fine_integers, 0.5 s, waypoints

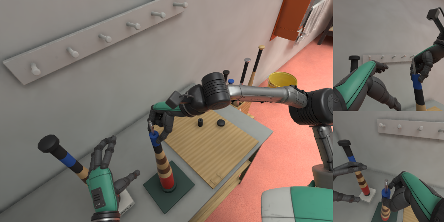R 539 57 414, -1 54 -84, 100 1 -1, 11, tips 17 27 124, 16 62 126, 7 45 63, -10 43 56, -22 41 51. L 541 162 412, 55 -71 -44, -66 -5 -75, 96, tips 15 12 123, 21 -106 124, 4 -106 125, -13 -107 122, -28 -104 102. Base. Camera 265 175 839, 57 -35 -75, -63 -77 -11
53920,5719,41394,-18804,-19012,-5478,1130,1661,2706,12430,1579,6169,12560,688,4503,6272,-1008,4331,5570,-2172,4134,5111,54115,16162,41241,-15323,21426,-16471,9600,1503,1200,12308,2111,-10569,12422,396,-10623,12529,-1256,-10690,12155,-2816,-10439,10221,0,0,0

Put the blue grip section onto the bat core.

53961,4246,42005,-18810,-19018,-5482,1650,1665,2322,12457,1563,6573,12601,686,4504,6263,-1039,4278,5578,-2112,4090,5157,54130,16144,41231,-15325,21426,-16470,9600,1501,1195,12310,2112,-10563,12425,396,-10616,12531,-1257,-10692,12153,-2816,-10436,10223,1,0,1
